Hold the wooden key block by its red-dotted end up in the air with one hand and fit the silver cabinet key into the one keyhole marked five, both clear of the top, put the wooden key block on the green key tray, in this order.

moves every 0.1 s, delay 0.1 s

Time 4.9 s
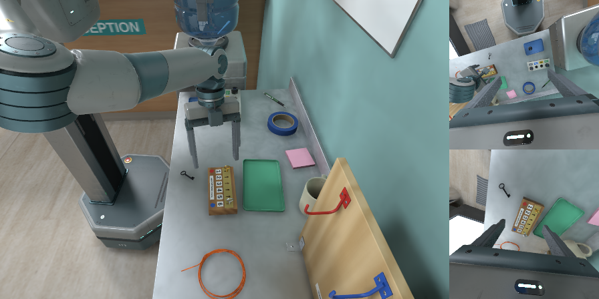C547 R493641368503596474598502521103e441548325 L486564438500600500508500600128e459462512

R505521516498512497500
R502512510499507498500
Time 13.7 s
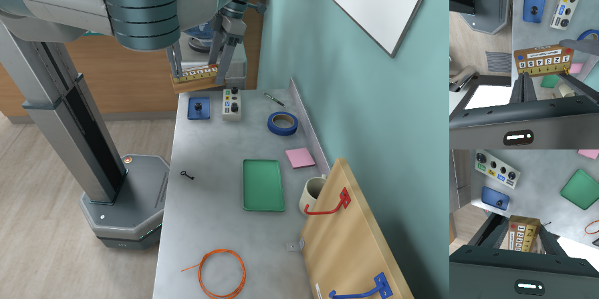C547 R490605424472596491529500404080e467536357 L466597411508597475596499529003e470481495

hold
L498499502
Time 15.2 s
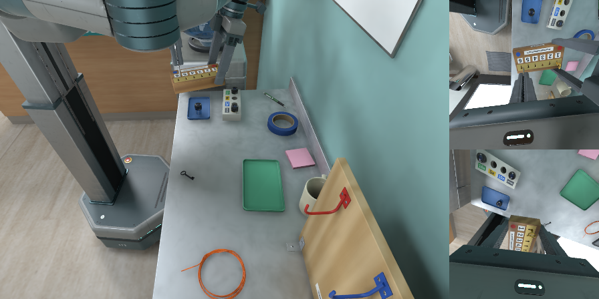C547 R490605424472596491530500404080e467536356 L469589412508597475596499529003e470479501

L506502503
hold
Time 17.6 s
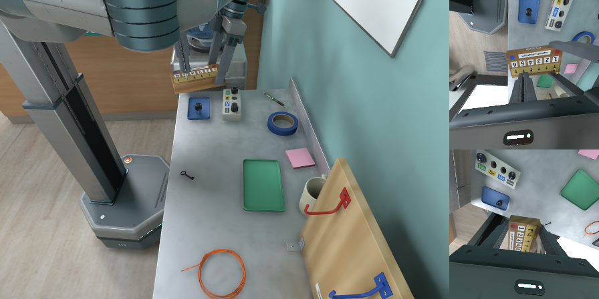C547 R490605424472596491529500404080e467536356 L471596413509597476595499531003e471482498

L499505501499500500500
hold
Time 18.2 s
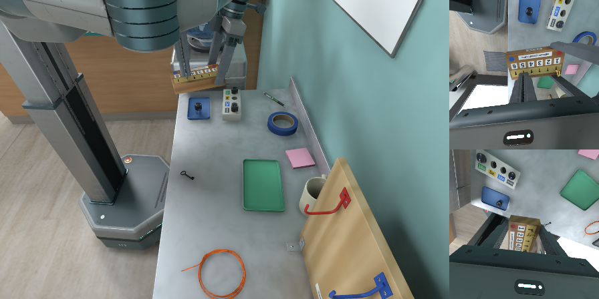C547 R490605424472596491530500404080e467536356 L471598413509596475595499531007e471483498

hold
hold
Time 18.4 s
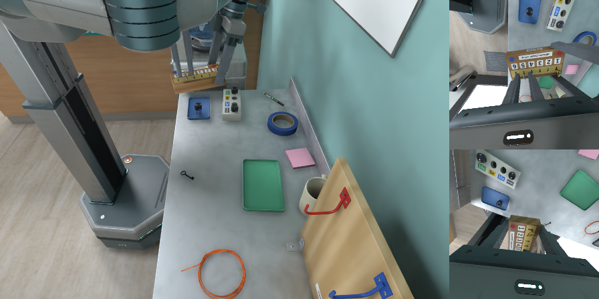C547 R491605424472596491530500404080e467536356 L471598412509597475595499531022e471483498

L499498502
L499493502
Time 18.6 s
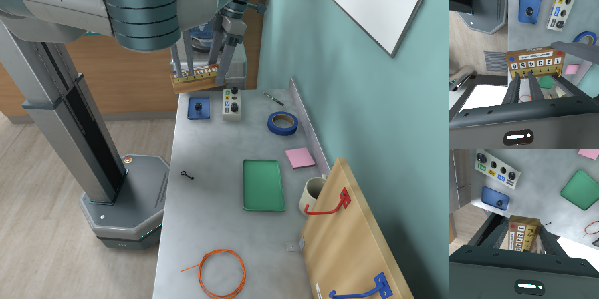C547 R491605424472596491530500404080e467536356 L471598412509597475595499531022e471483498

L498486502
L497475504
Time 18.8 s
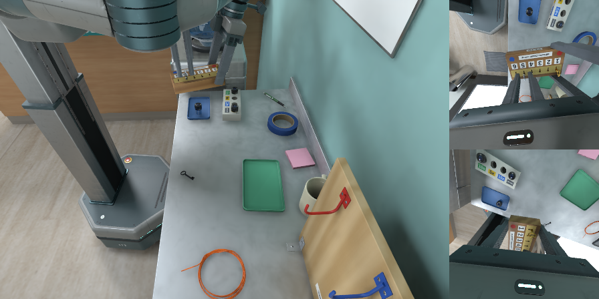C547 R491605424472596491530500404080e467536356 L471597413509597475595499531022e471482499

L493467509e494483517
L487463521e491477525
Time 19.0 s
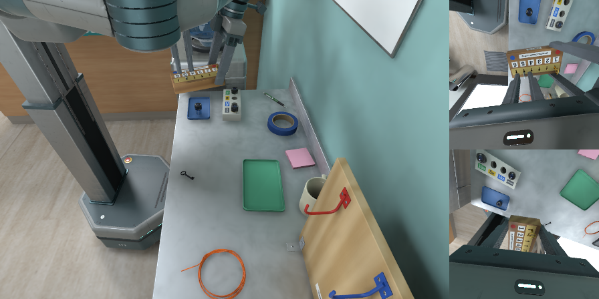C547 R491605424472596491530500404080e467536356 L471592413509596475595499531022e470479502

L481464530500501500500e489474532
L480471531
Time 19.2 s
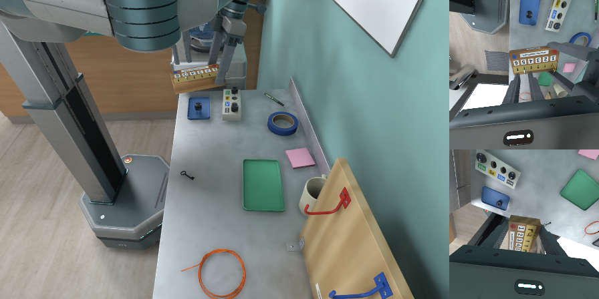C547 R491605424472596491530500404080e467536356 L469585417509596475595499531022e467473507

L484479526500501500500
L490488516
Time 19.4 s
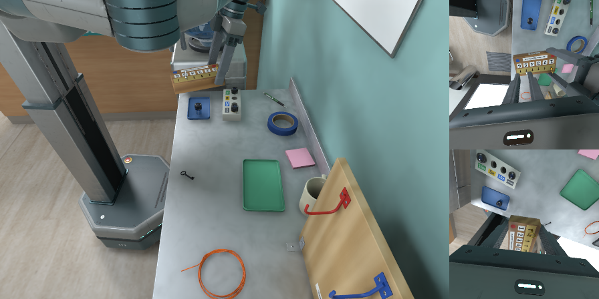C547 R490605424472596491530500404080e467536356 L465580422509596475595499530022e466470512

hold
hold
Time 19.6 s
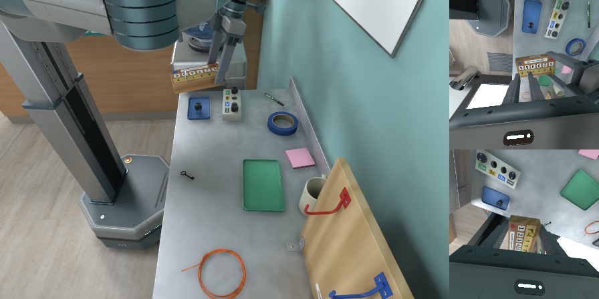C547 R490605424472596491530500404080e467536356 L464578425509596475595499530022e465469514

hold
hold
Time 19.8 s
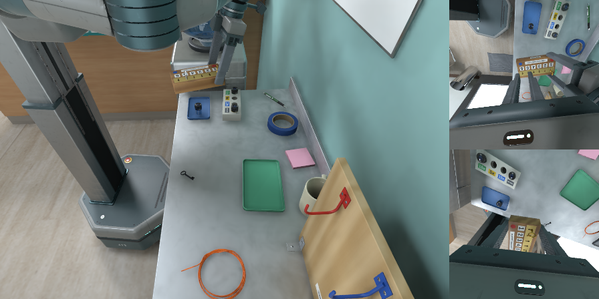C547 R491605424472596491530500404080e467536356 L464578425509596475595499530022e465469514

R501501498500497501500
R505505494499494501500
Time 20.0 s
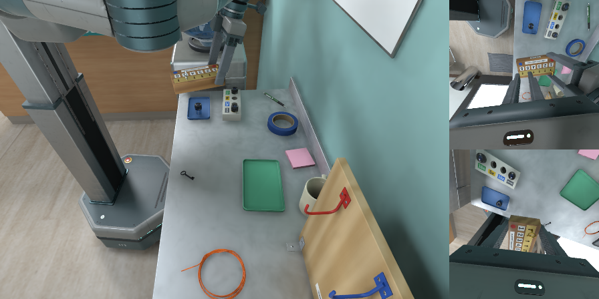C547 R491605424472596491530500405080e467536356 L464578425509596475595499530022e465469514

R511512486499489501500
R516518480499484500500
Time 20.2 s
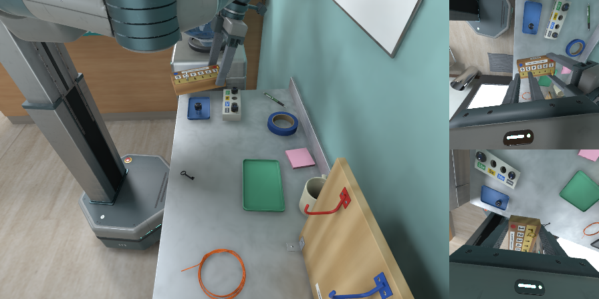C547 R492607422472595490534500406080e467537357 L464578425509596475595499530022e465469514

R520523476500480500500
R522525474500478500500
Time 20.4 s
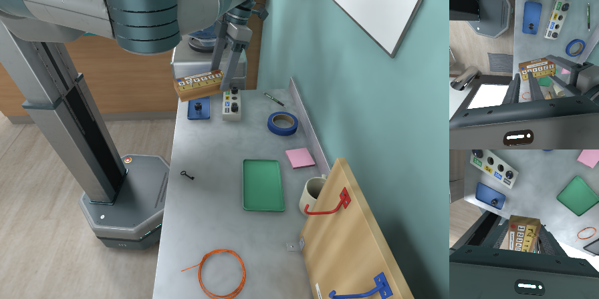C547 R495610418473595486544500410080e467539356 L464578425509596475595499530022e465469514

R523525473500478500500
R523525473499478500500
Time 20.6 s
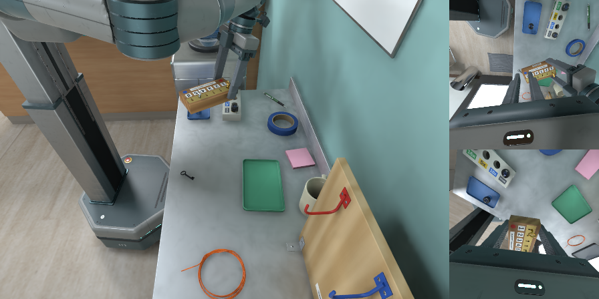C547 R499615413475595483556500417080e466541356 L464578425509596475595499530022e465469514

R523525473499478500500
R523526473499477500500
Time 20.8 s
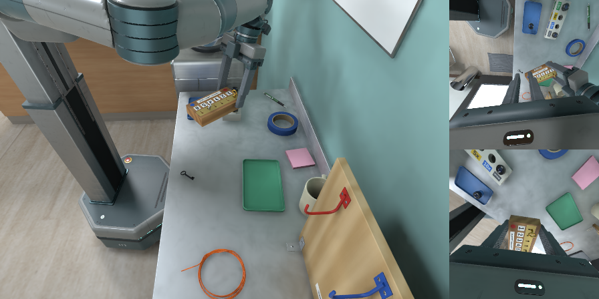C547 R504620408478595480567500426080e466543356 L464578425509596475595499530022e465469514

R524525473499477500500
R524525473499478500500
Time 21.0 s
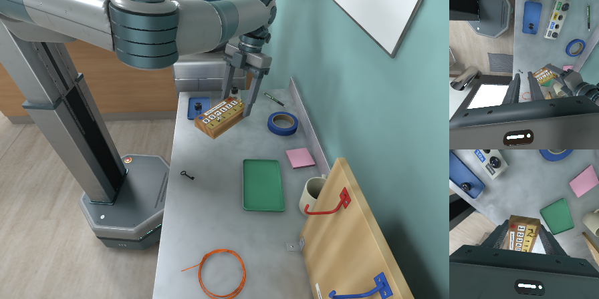C547 R508625403481595477577500436080e466545356 L464578425509596475595499530022e465469514

R524525474499478500500
R524526474499478500500
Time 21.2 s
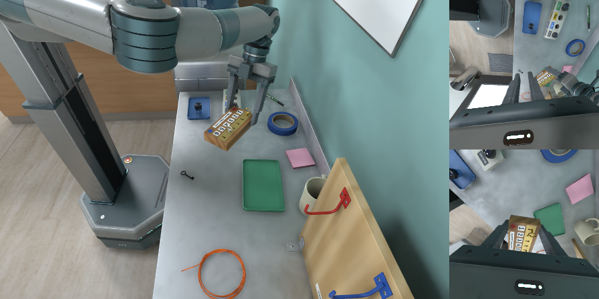C547 R513630398484595474585500447080e466547356 L464578425509596475595499530022e465469514

R524527474499477500500
R524529473499477500500
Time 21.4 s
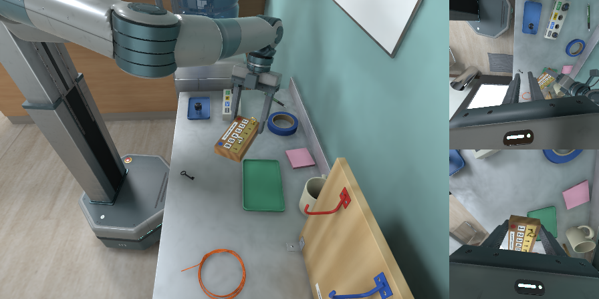C547 R517635393487595472591501460080e465549355 L464578425509596475595499530022e465469514

R522534472499478500500
R520538472499479499500
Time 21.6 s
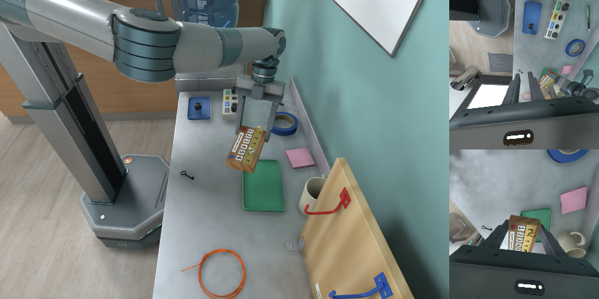C547 R521641388491595471596501473080e465551355 L464578425509596475595499530022e465469514

R516538476499483499500
R512535482499487499500
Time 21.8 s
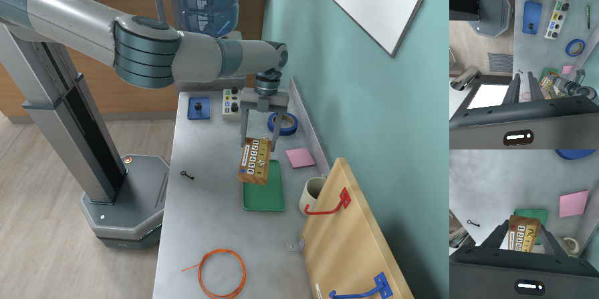C547 R525648383495595470599501486080e464555355 L464578425509596475595499530022e465469514

R507527490
R503520497500496499500
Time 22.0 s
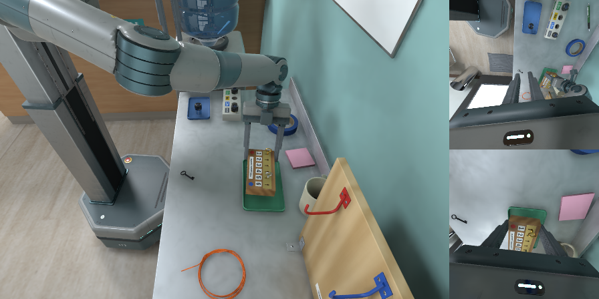C547 R527655380497595470600501493080e464558356 L464578425509596475595499530022e465469514

R500512501
R499507501
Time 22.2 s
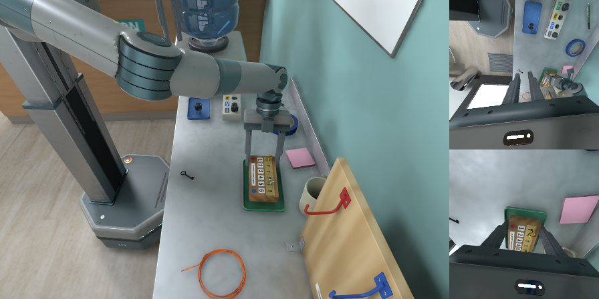C547 R528659379498595470600500495080e463560356 L464578425509596475595499530022e465469514

R499502501499500500500
hold
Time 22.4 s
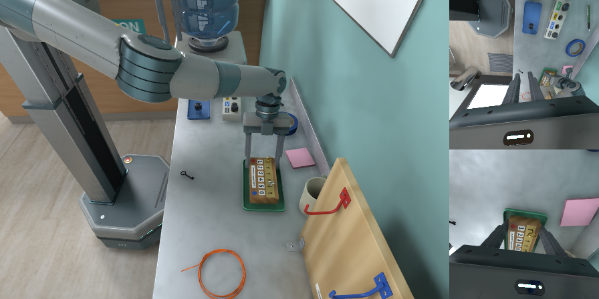C547 R528660379498595470600500495080e463560357 L464578425509596475595499530022e465469514

hold
hold
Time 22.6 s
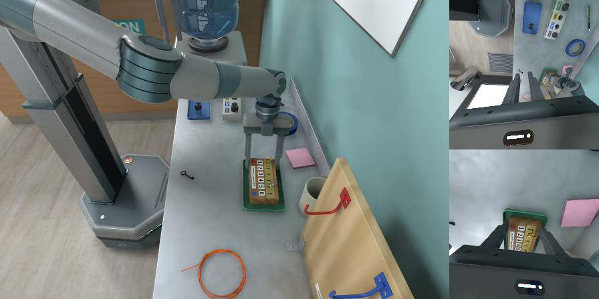C547 R528660379498595470600501495080e464560357 L464578425509596475595499530022e465469514

R499499501499500499518
hold
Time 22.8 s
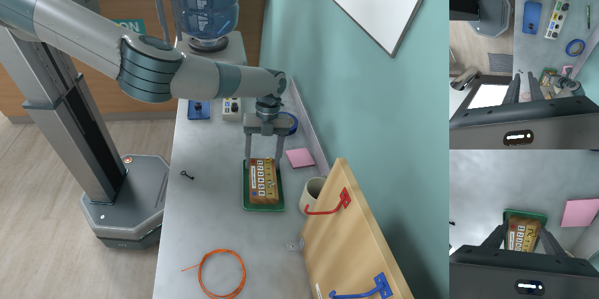C547 R528661379498595470600500495080e464561357 L464578425509596475595499530022e465469514

hold
R498498501500500500500
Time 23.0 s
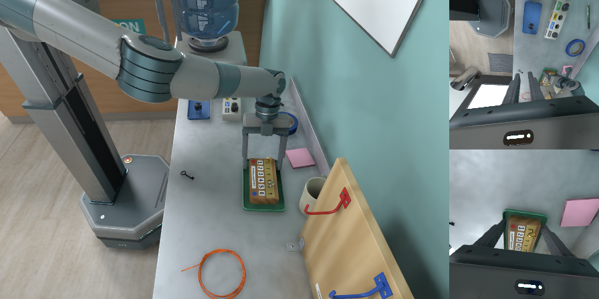C547 R528660379499595469600500495098e464561357 L464578425509596475595499530022e465469514

hold
R499494501
R499488501
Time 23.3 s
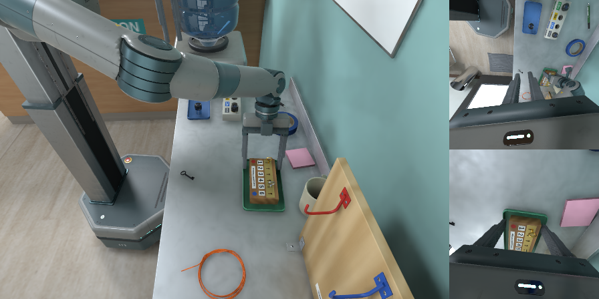C547 R528660379499595469600500495098e464560357 L464578425509596475595499530022e465469514

R499477501
R499468500
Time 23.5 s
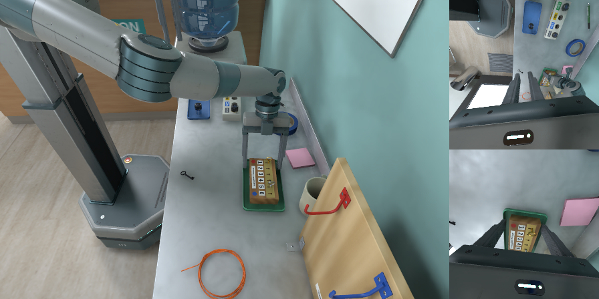C547 R528658379499595470600500495098e463558356 L464578425509596475595499530022e465469514

R499462501
R499462501
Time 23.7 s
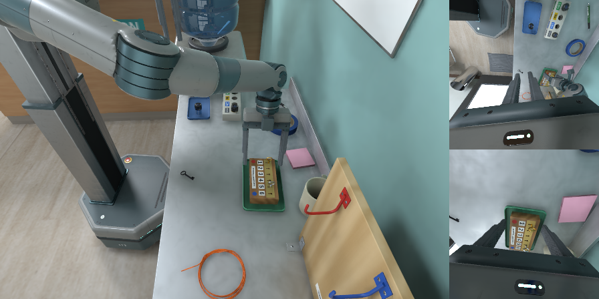C547 R528652379499595470600500495098e463555354 L464578425509596475595499530022e465469514

R499468501
R499477501
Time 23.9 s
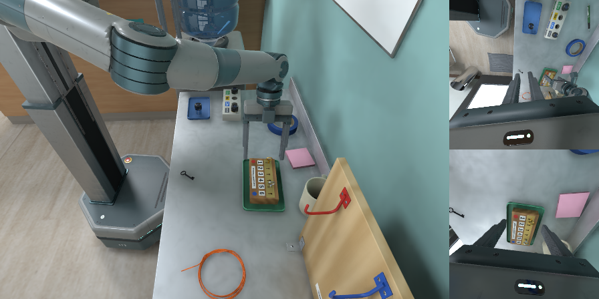C547 R528646379499595469600499495098e463551352 L464578425509596475595499530022e465469514

hold
R499494501
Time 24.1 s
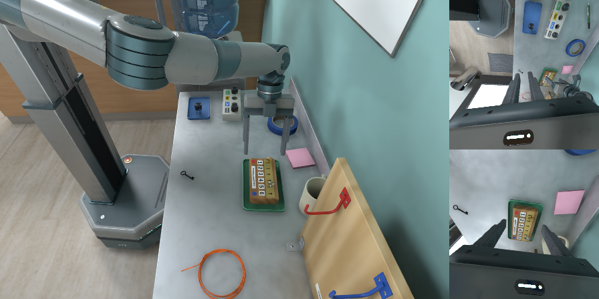C547 R528642379499595470600500495098e463550352 L464578425509596475595499530022e465469514

hold
hold
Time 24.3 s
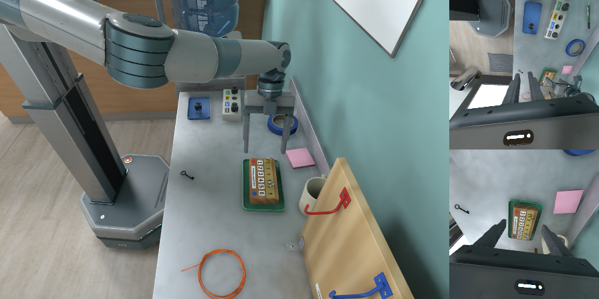C547 R528642379499595470600500495098e463550352 L464578425509596475595499530022e465469514

hold
hold
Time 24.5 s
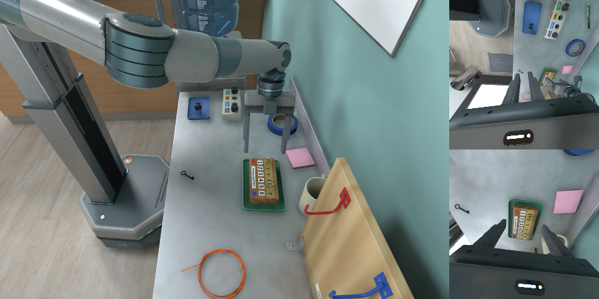C547 R528642379499595470600500495098e463550352 L464578425509596475595499530022e465469514

hold
hold
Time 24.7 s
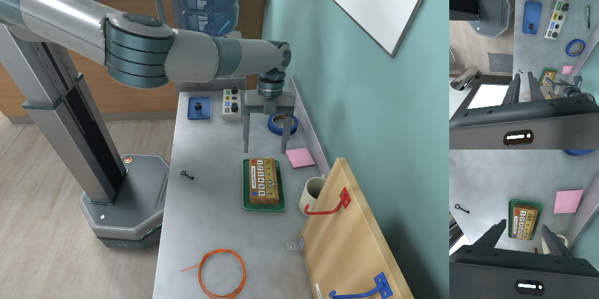C547 R528642379499595470600500495098e463550352 L464578425509596475595499530022e465469514

hold
hold
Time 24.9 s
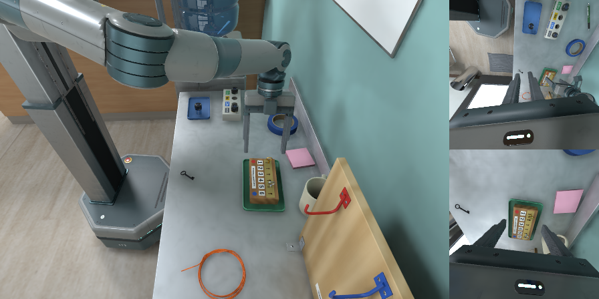C547 R528642379499595470600500495098e463550352 L464578425509596475595499530022e465469514

hold
hold
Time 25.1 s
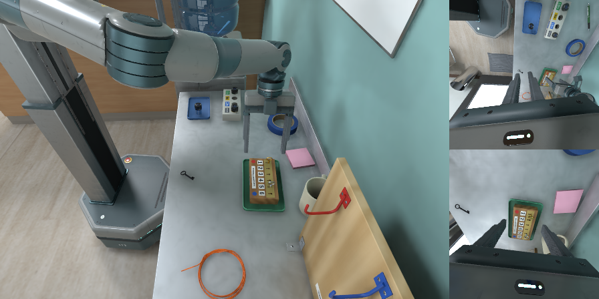C547 R528642379499595470600500495098e463550352 L464578425509596475595499530022e465469514

done
